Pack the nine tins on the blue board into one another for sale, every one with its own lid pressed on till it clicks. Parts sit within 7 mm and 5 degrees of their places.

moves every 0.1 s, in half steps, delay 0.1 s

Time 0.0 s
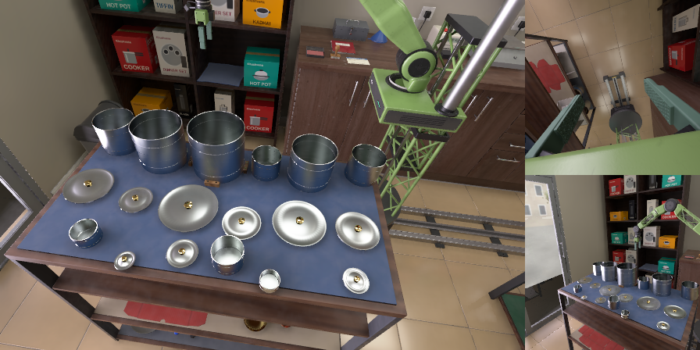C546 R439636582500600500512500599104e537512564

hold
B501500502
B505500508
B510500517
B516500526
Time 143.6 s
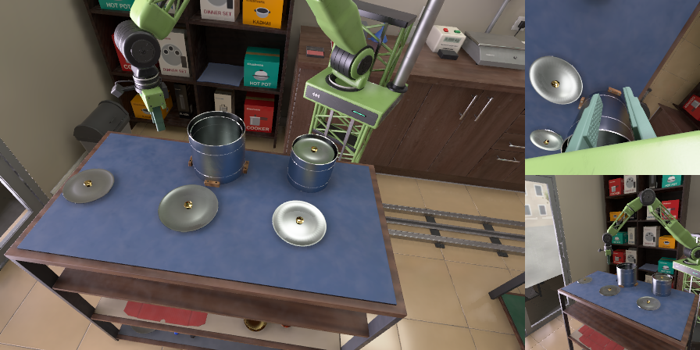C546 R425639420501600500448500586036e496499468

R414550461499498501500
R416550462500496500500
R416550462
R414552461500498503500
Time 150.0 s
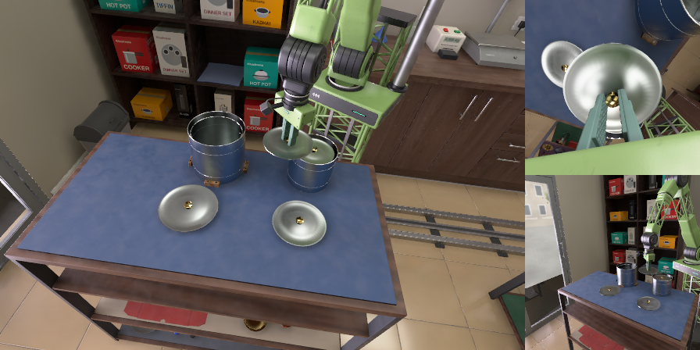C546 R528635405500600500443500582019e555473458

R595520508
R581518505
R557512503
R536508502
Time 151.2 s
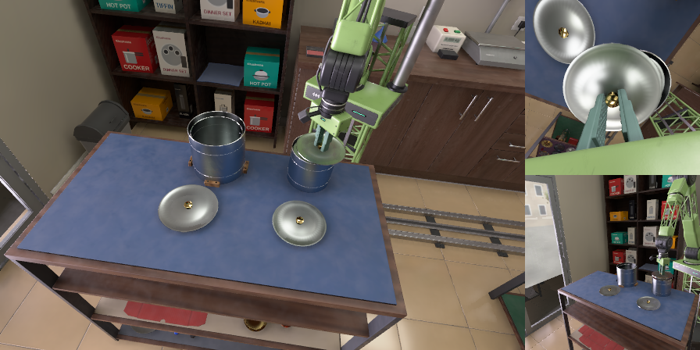C546 R550640406500600500443500582019e568472454

R495502536
R493504544
R495514536
R497524519
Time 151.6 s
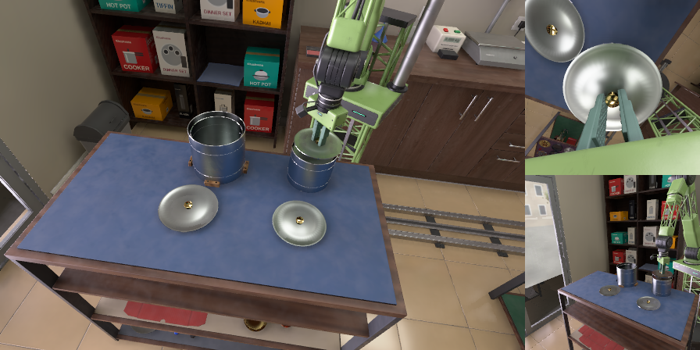C546 R549641414500600500443500582019e566471457

R499530504
R499526501
R500520500
R500518500
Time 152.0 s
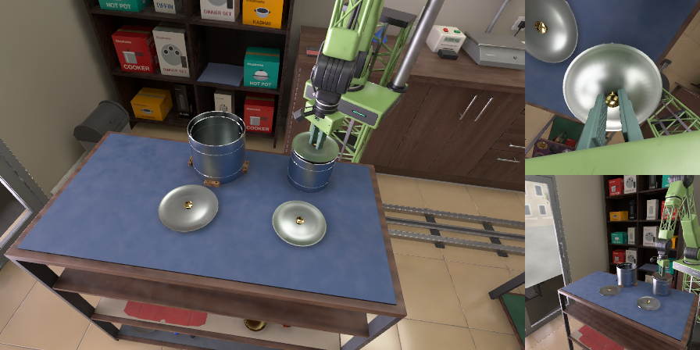C546 R549646416500600500443500582019e564474453

R500522500
R500526500
R500532500
R500538500
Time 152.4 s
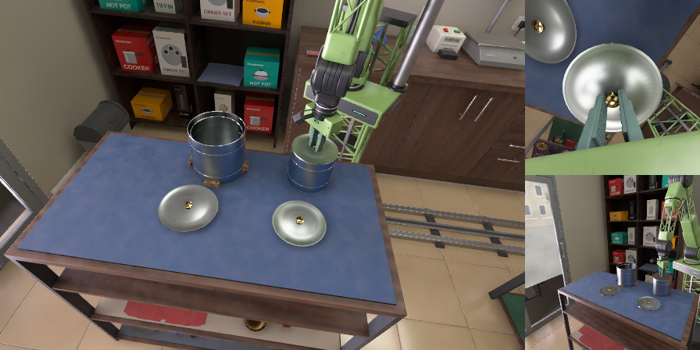C546 R549648416500600500443500582019e562476450

R500540500
hold
hold
R500532500
R500522500
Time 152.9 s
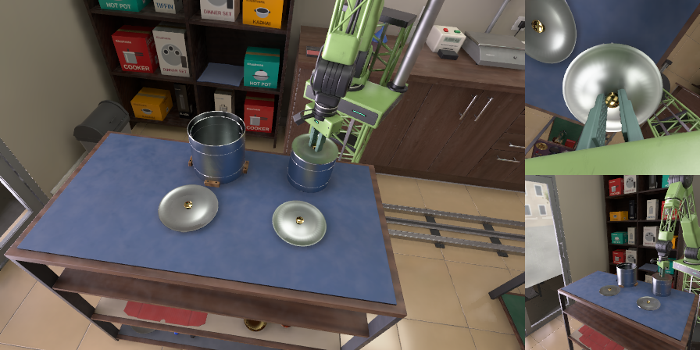C546 R549649416500600500443500582019e562476450

R500510500
R500496500
R500484500
R500470500
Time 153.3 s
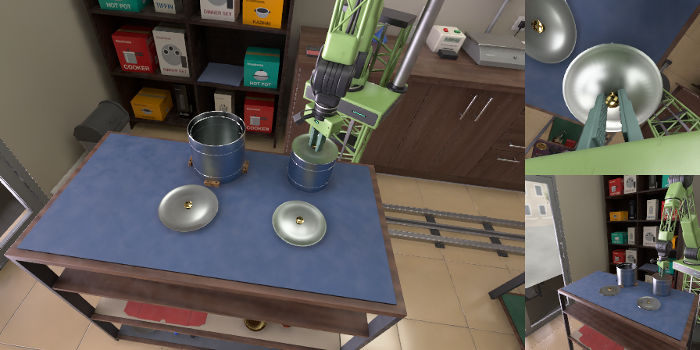C546 R549648416500600500443500582019e563476451

R496452499
R489440501
R469422499
R450414498
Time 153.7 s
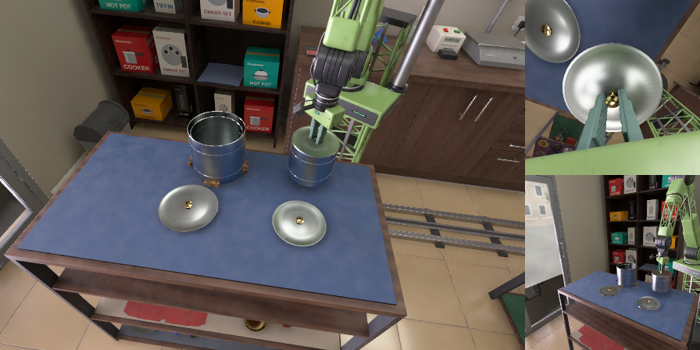C546 R547639416501600501443500582019e565471458

R439410496
R435410495
R430406497
R429406498
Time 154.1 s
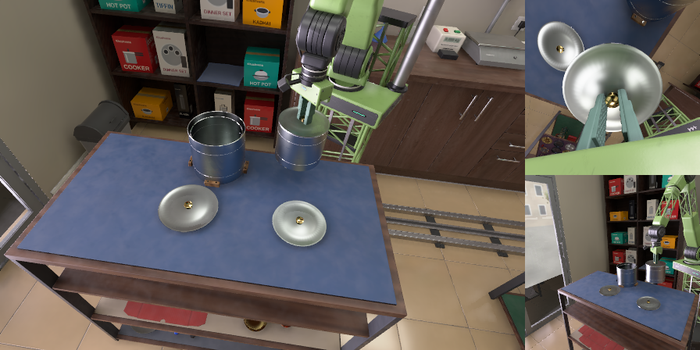C546 R534620415501600501443500582019e565464473

R428410497
R423418496
R412434496
R401454494
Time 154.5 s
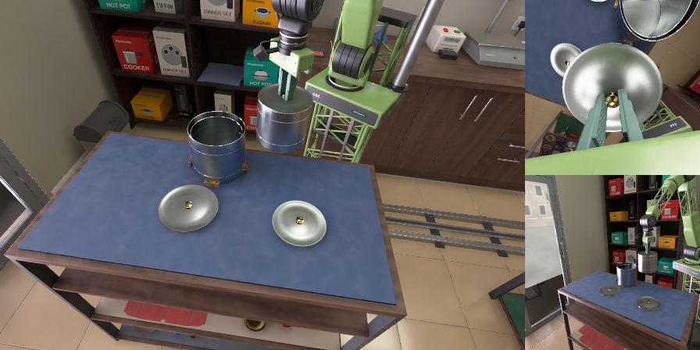C546 R517603415501600500443500582019e564460484

R393476493
R392488495
R394492496
R399492496
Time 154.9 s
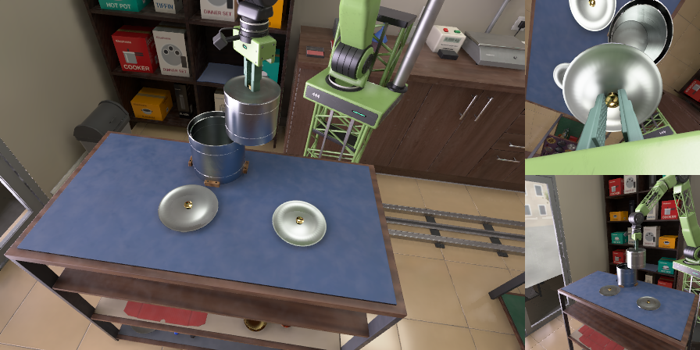C546 R494599414501600500443500582019e554463483

R418492496
R438492498
R459492498
R474494499
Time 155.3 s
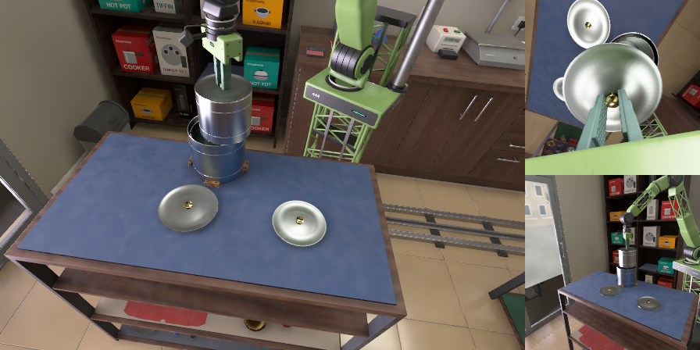C546 R477598413500600500443500582019e544467480

R490494499
hold
hold
hold
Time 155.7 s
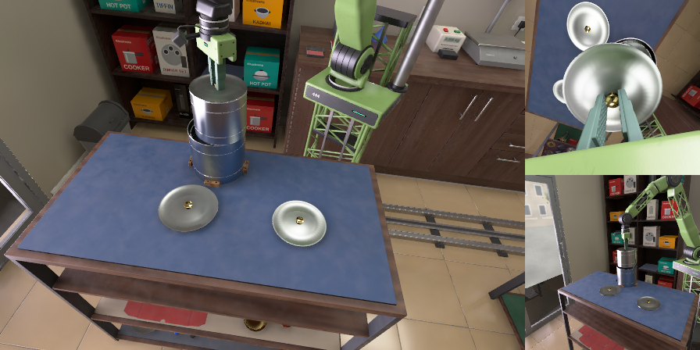C546 R475599413500600500443500582019e542468479

hold
R498492509
R492492517
R488492532
R483492543
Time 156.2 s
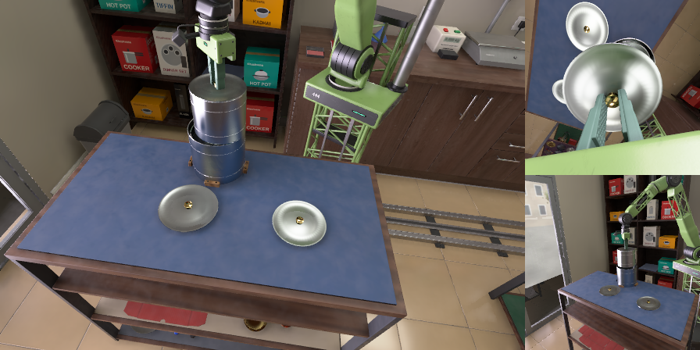C546 R474599415500600500443500582019e542468480

R483494546
R485500538
R491514522
R496526510
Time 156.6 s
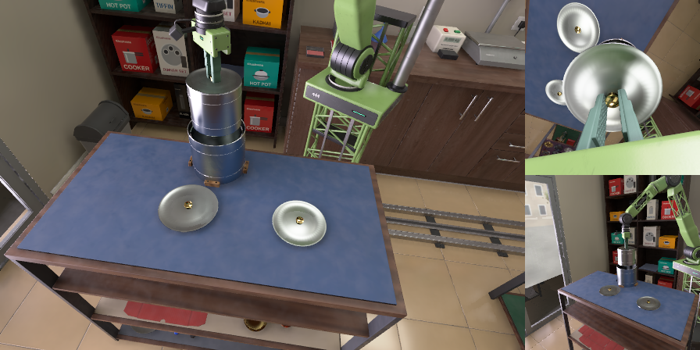C546 R471599423500600500443500582019e540467485

R500532503
R501532501
R501532501
R503536500
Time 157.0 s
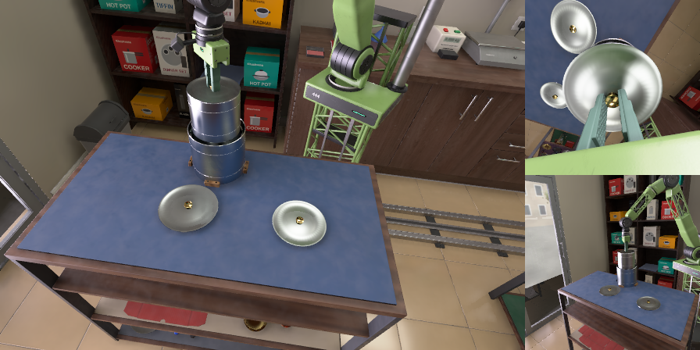C546 R470608425500600500443500582019e537469482

R501546499
R500556500
R501566501
R501570501
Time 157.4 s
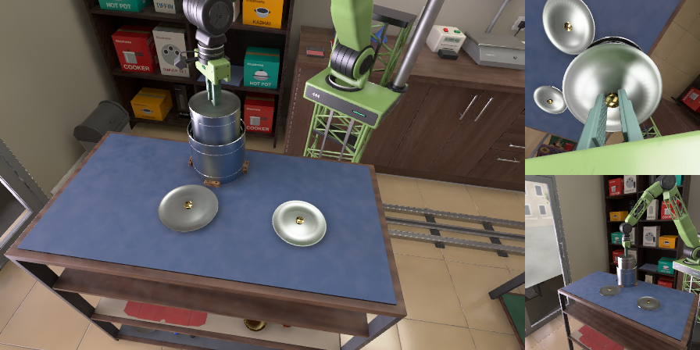C546 R470620424500600500443500582019e531473478

R501570501
R500568500
R501556501
R501542501
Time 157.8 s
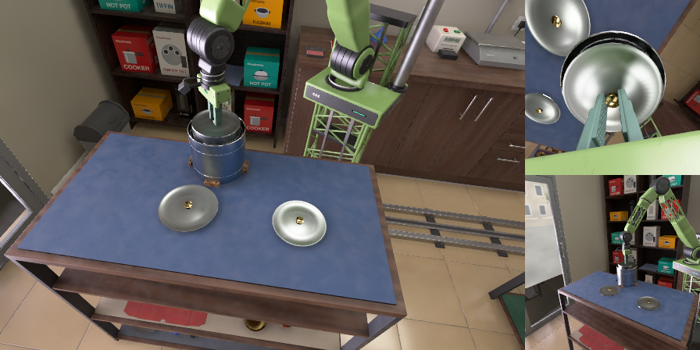C546 R470637424500600500443500582019e522481470

R501526501
R501518501
R501512501
R501506501
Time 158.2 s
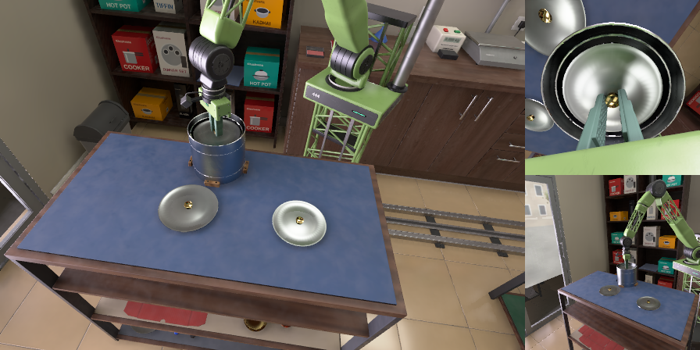C546 R470646424500600500443500582019e518485466

R501500501
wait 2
R501496501
R500500500500500500510
R501500501500500500506
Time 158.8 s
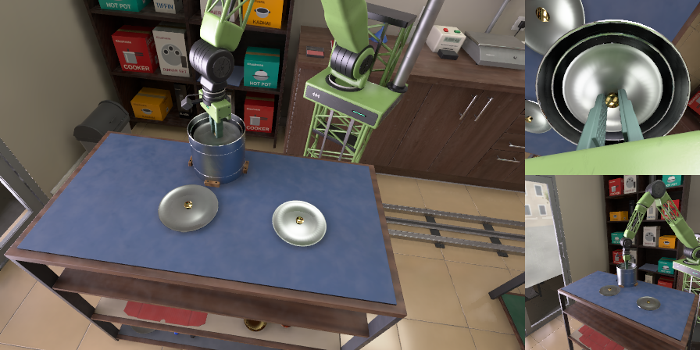C546 R470647424500600500443500582019e517486465

hold
hold
R500500500
R500490500
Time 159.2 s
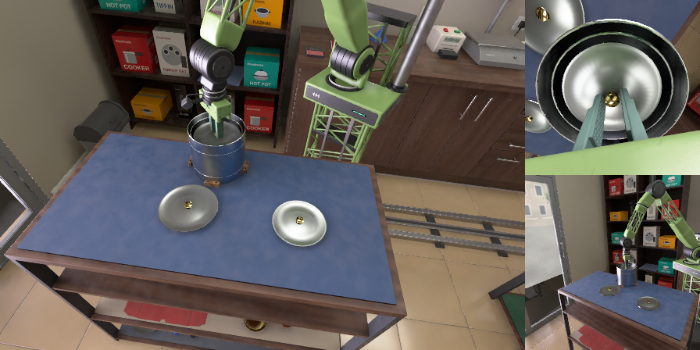C546 R470647425500600500443500582025e517486465

R501476499
R503454497
R507440493500500500512
R522448482
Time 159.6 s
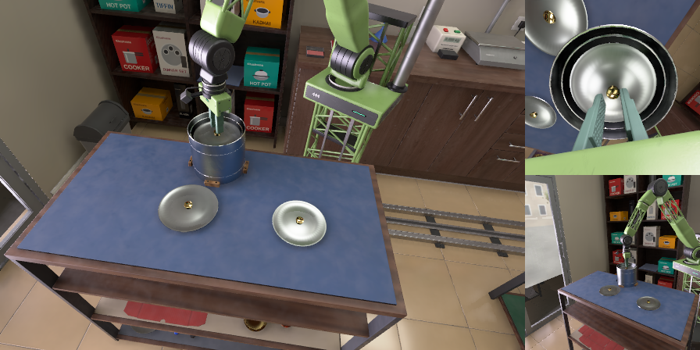C546 R471640424500600500443500582025e520483468

R541464467
R560484449
R573494437
R580500432
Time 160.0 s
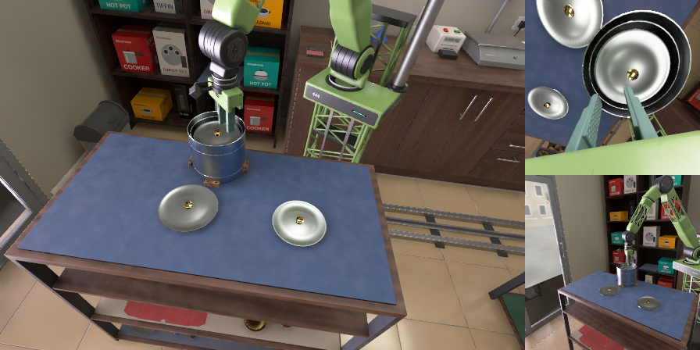C546 R481633416500600500443500582037e529478467

R580504432
R579514433
R576526434
R573542437
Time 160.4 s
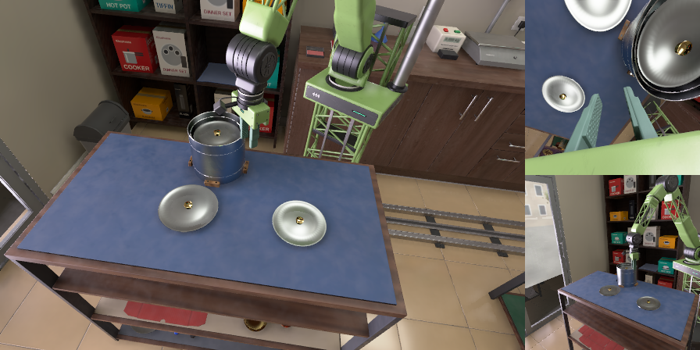C546 R498635401500600500443500582037e539479458

R569552441
R565562443
R564564444
R564562447
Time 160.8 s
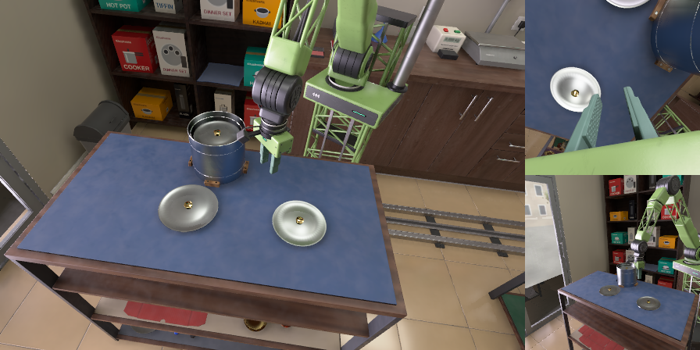C546 R513647388500600500443500582037e544485444

R564562447
R564564444
R562562446
R557556452
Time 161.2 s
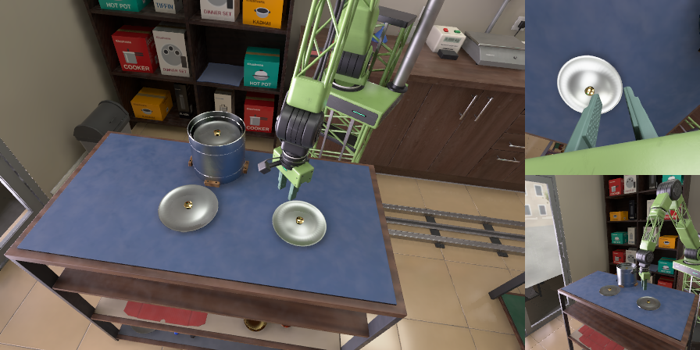C546 R527661376500600500443500582037e549495429

R550546459
R535534470
R520520483
R508508494
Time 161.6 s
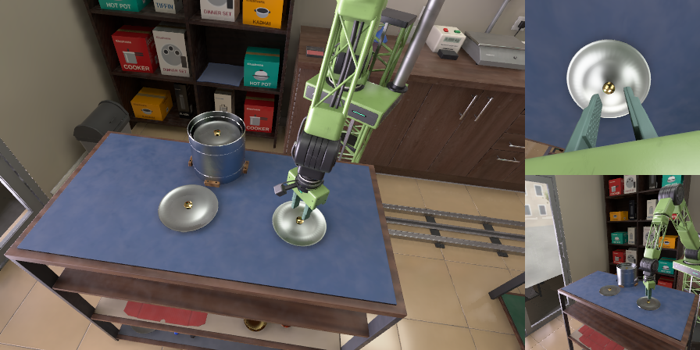C546 R536670368500600500443500582037e554503418

hold
hold
R500500500
R500502500
R499510499
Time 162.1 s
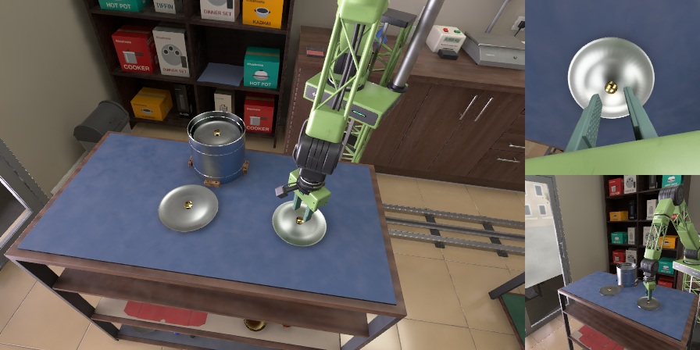C546 R537671368500600500443500582037e555504416

R499520499
R500532497
R500536497
R499532499
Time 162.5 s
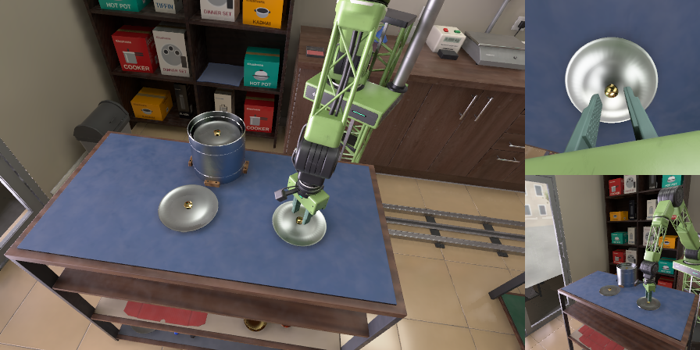C546 R537675367500600500443500582037e554507414

R500524500500500500485
R500514500
R500508500
hold
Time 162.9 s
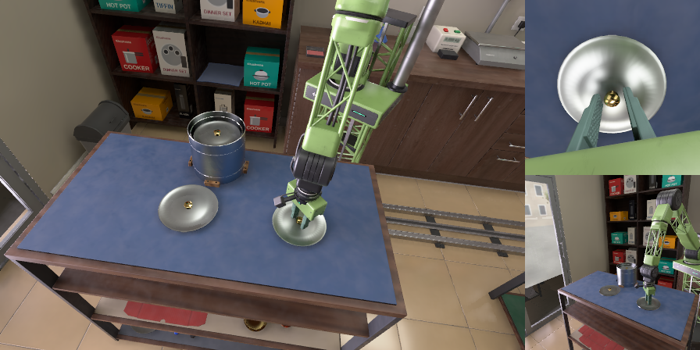C546 R537680367500600500443500582030e553511411

hold
R500500500500500500478
hold
hold
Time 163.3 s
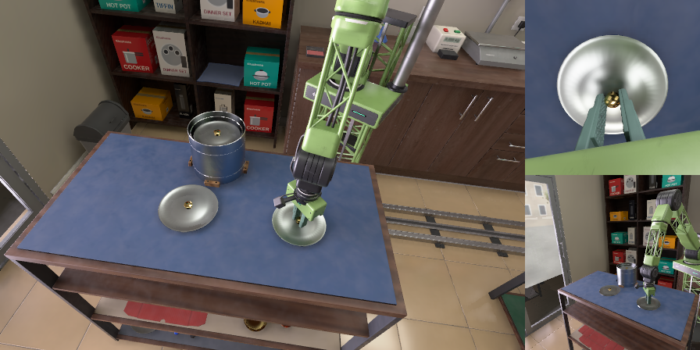C546 R537681367500600500443500582022e552511410

R500500500
hold
hold
R500490500
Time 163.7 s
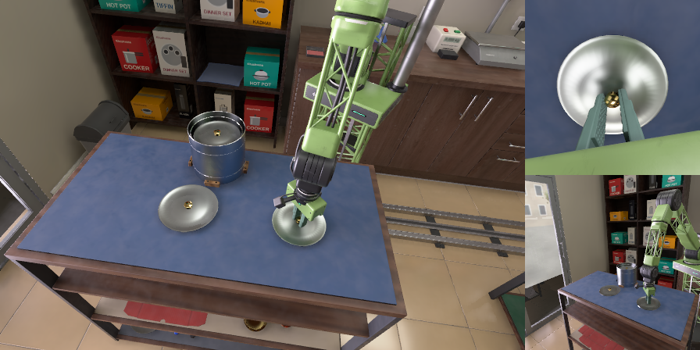C546 R537681367500600500443500582021e552511410

R499476501
R491456508
R480440517
R463428529
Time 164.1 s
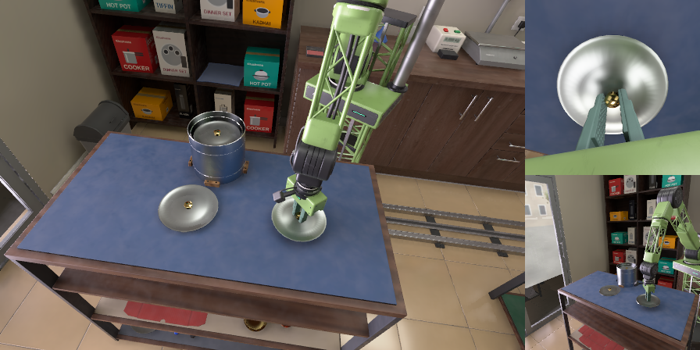C546 R535674368500600500443500582021e553507414

R453424538
R446424543
R446424543
R446424543
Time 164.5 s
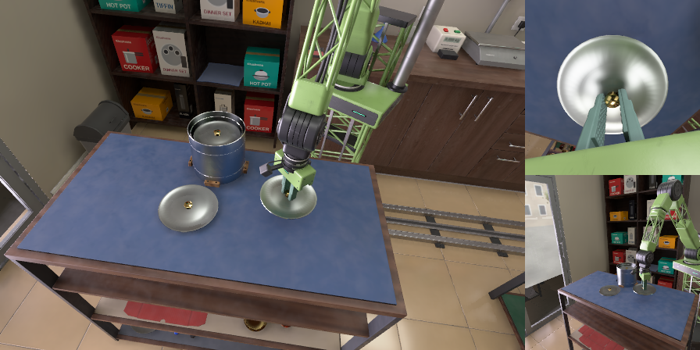C546 R525657376500600500443500582021e550496427

R447424544
R447426544
R444428544
R438436549
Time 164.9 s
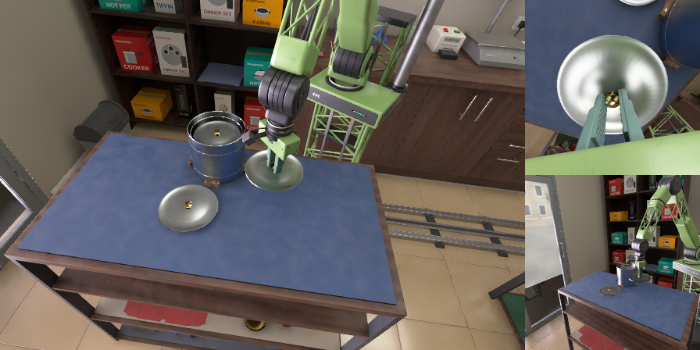C546 R513641386500600500443500582021e547485443

R432448555
R427468558
R423484559
R418494561
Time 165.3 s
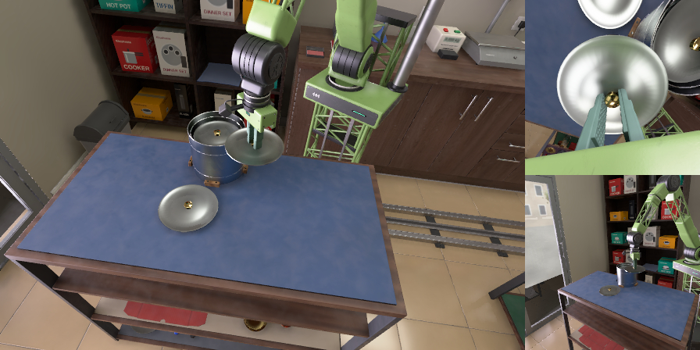C546 R498632398500600500443500582021e542479456

R420496562
R428498556
R442498547
R461498532
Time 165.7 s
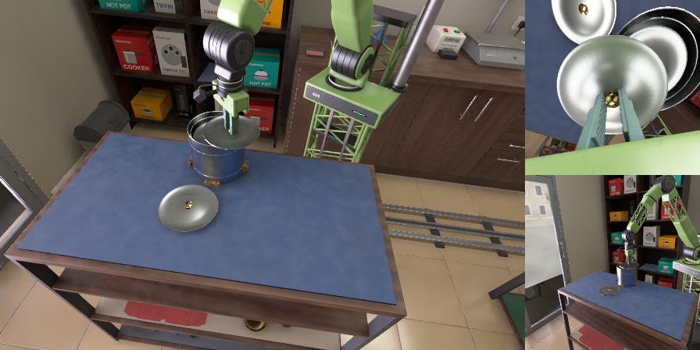C546 R482631411500600500443500582021e533478464

R477498520
R489500509
hold
R500500500
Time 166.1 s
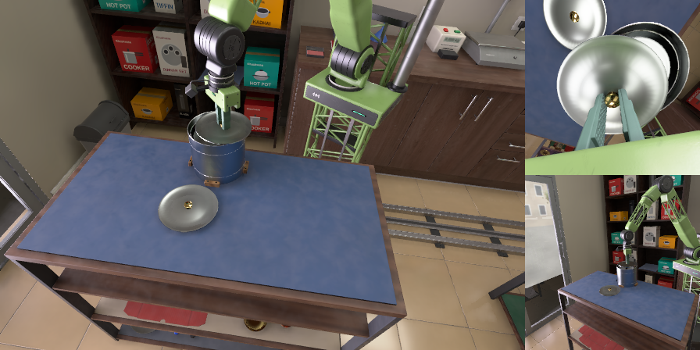C546 R477631415500600500443500582021e530478467

hold
R499498501
R493500507
R485500519
R475502537
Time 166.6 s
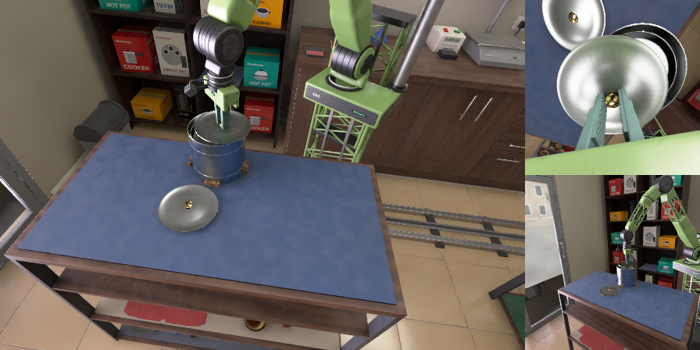C546 R476631416500600500443500582021e529478467

R469502547
R472512537
R484522521
R493530507
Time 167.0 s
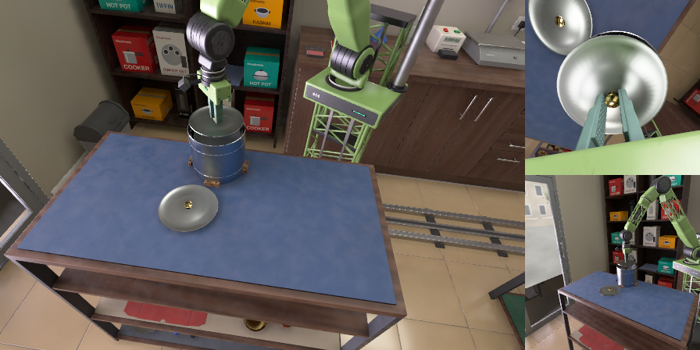C546 R470633424500600500443500582021e525479471

R499532504
R500532500
R500530500
R500524500
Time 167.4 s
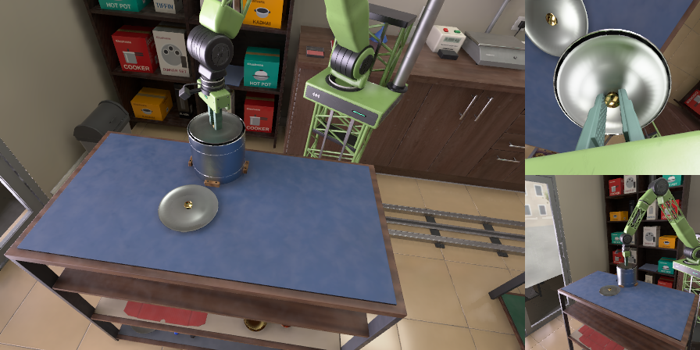C546 R470640424500600500443500582021e521482469

R500518500
R500522500
R500528500
R500536500
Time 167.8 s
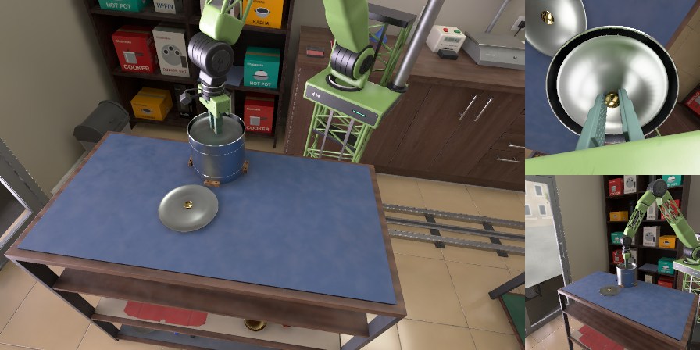C546 R470643425500600500443500582021e519484467

R500544500
R500544500
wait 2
R500538500
R500530500
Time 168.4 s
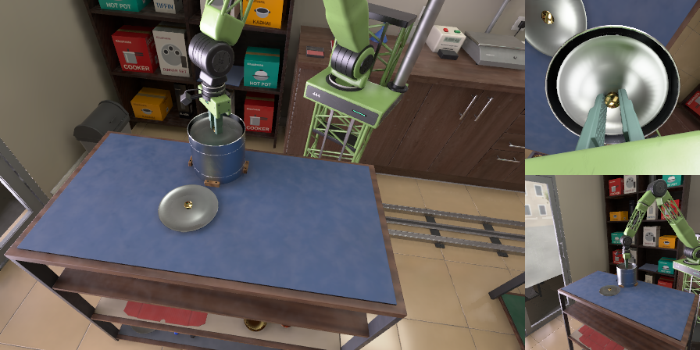C546 R470643425500600500443500582020e519484467

R500518500
R500508500
R500500500
R500494500
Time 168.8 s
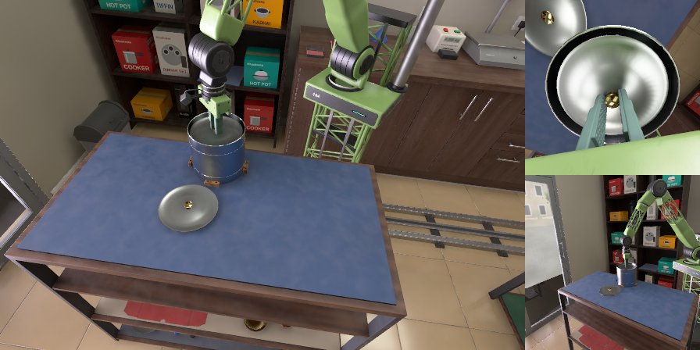C546 R470643425500600500443500582020e519484467

hold
R500492500
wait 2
R500496500
R500498500500500500510
R500498500500500500506
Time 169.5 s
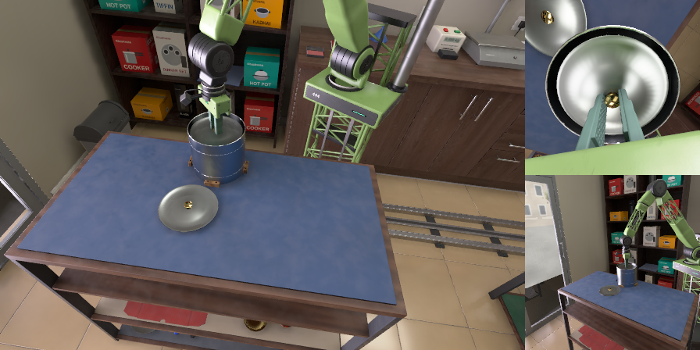C546 R470643424500600500443500582021e519484467

hold
hold
R500500500
R500490500
R500476500
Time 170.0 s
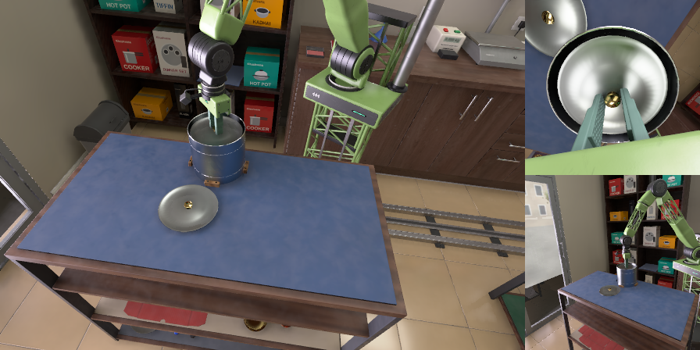C546 R470643424500600500443500582027e519484467

R495460490
R490452475500500500511
R482466449
R470486422
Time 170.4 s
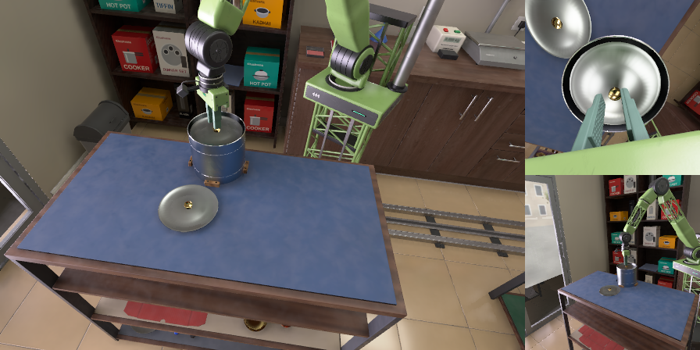C546 R469635422500600500443500582028e523481469

R464500406
R463504400
R464518403
R465540410
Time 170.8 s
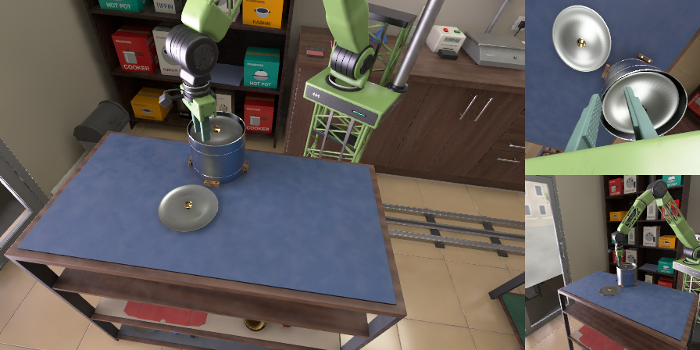C546 R462633403500600500443500582038e520487459

R472568426
R480588444
R483598456
R485598460
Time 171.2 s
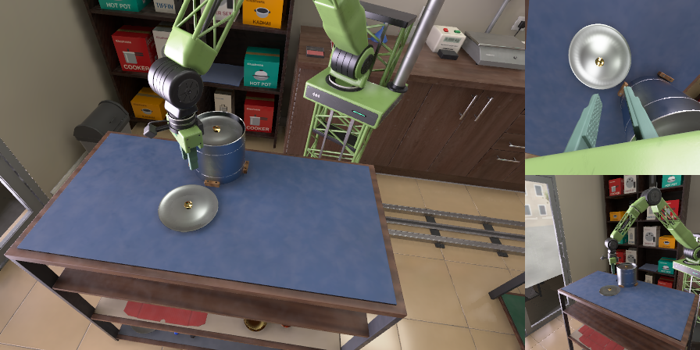C546 R456646387500600500443500582038e512501446

R487590464
R488580471
R492556479
R495534488
